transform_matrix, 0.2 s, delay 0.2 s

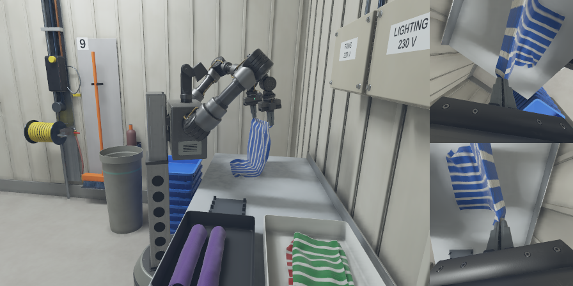R 482 -145 299, 17 0 -99, 99 0 17, 3. L 482 112 298, 16 0 -99, -99 0 -16, 2. Base. Camera -124 -1482 558, 21 94 -25, 98 -22 1
right matrix: -0.001 0.986 0.166 0.482 1.000 0.000 0.004 -0.145 0.004 0.166 -0.986 0.299; gripper: 0.003
left matrix: -0.001 -0.987 0.162 0.482 -1.000 0.001 0.001 0.112 -0.001 -0.162 -0.987 0.298; gripper: 0.002
base: 0.000 0.000 0.000

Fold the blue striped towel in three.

right matrix: 0.000 0.977 0.212 0.444 1.000 0.000 0.002 -0.145 0.002 0.212 -0.977 0.354; gripper: 0.005
left matrix: -0.001 -0.978 0.207 0.445 -1.000 0.001 0.000 0.112 0.000 -0.207 -0.978 0.353; gripper: 0.000
